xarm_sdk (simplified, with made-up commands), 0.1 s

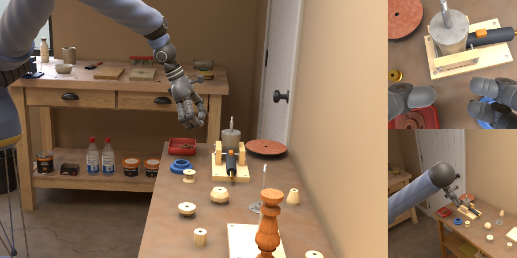R 437 -798 1007, 27 -39 -88, -93 -35 -13, 37, tips 0 -30 158, 15 29 160, -15 29 160. Base. Camera -795 -1696 1504, 76 57 -32, 61 -79 4
arm.set_servo_cartesian([437.4, -797.9, 1006.8, -171.9, -27.1, -72.9])
arm.set_gripper_position(204)
arm.move_thumb(0.0, -30.4, 158.1)
arm.move_index(15.2, 28.8, 160.4)
arm.move_middle(-15.2, 28.6, 160.4)
base.move(0.0, 0.0, 0.0)

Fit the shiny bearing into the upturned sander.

arm.set_servo_cartesian([410.2, -844.8, 1012.2, -173.4, -28.4, -74.0])
arm.set_gripper_position(202)
arm.move_thumb(0.0, -29.8, 157.8)
arm.move_index(15.2, 28.9, 160.3)
arm.move_middle(-15.2, 28.7, 160.3)
